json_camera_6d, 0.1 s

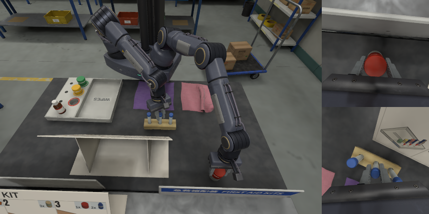R -2 51 807, 7 74 67, -88 36 -31, 21. L 245 280 668, -1 76 65, -100 -3 1, 50. Base. Camera 747, 1 -63 -77
{"right": {"position": [-0.002, 0.051, 0.807], "rotation": [0.470, 0.569, -0.675, -0.880, 0.362, -0.308], "gripper": 0.021}, "left": {"position": [0.245, 0.280, 0.668], "rotation": [-0.028, 0.652, -0.758, -1.000, -0.028, 0.013], "gripper": 0.050}, "base": [0.000, 0.000, 0.000]}

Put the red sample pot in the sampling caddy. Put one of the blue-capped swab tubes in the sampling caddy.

{"right": {"position": [-0.001, 0.046, 0.801], "rotation": [0.471, 0.568, -0.675, -0.880, 0.362, -0.308], "gripper": 0.017}, "left": {"position": [0.244, 0.276, 0.663], "rotation": [-0.028, 0.653, -0.757, -1.000, -0.028, 0.012], "gripper": 0.046}, "base": [0.000, 0.000, 0.000]}
